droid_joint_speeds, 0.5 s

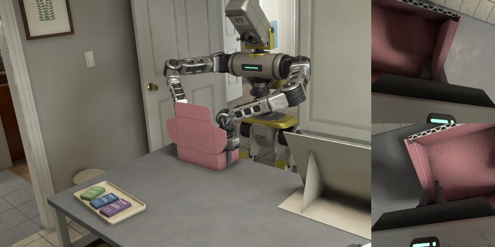R joints 95 24 -125 87 97 -58 58, 471 -128 876, 0 0 -100, -2 100 0, 9. L joints 81 25 -104 86 82 -72 65, 464 97 877, 0 0 -100, -2 100 0, 9. Torso joints 469. Base. Camera 1630 1032 1561, -67 -67 -31, -68 72 -9

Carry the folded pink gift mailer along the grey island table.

[0.02, 0.01, 0.01, 0.02, 0.00, -0.01, 0.01, 1.00, 0.27, 0.09, 0.13, 0.20, 0.20, -0.26, 0.00, 0.48, -0.001, 0.000, 0.000, 0.000]
